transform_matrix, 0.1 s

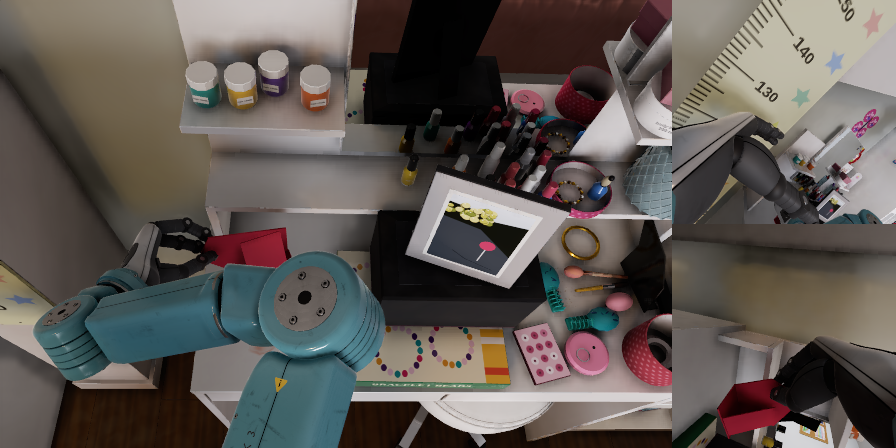R 540 -298 198, 14 -80 -58, 99 14 6, 0, tips 16 39 124, 22 51 125, 4 53 125. L 520 86 509, -24 -97 -4, -97 24 -1, 96, tips 15 12 123, 21 -106 124, 4 -106 125. Camera 193 -359 874, 45 -17 -88, -26 -96 5
right matrix: -0.033 0.989 0.143 0.540 0.578 0.135 -0.804 -0.298 -0.815 0.056 -0.577 0.198; gripper: 0.000; thumb: 0.016 0.039 0.124; index: 0.022 0.051 0.125; middle: 0.004 0.053 0.125
left matrix: -0.021 -0.970 -0.243 0.520 -0.041 0.243 -0.969 0.086 0.999 -0.011 -0.045 0.509; gripper: 0.096; thumb: 0.015 0.012 0.123; index: 0.021 -0.106 0.124; middle: 0.004 -0.106 0.125

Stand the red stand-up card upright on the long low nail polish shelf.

right matrix: 0.041 0.995 0.087 0.558 0.571 0.049 -0.820 -0.310 -0.820 0.083 -0.566 0.234; thumb: 0.017 0.048 0.121; index: 0.021 0.044 0.122; middle: 0.004 0.049 0.123
left matrix: -0.021 -0.970 -0.243 0.520 -0.041 0.243 -0.969 0.086 0.999 -0.011 -0.045 0.510
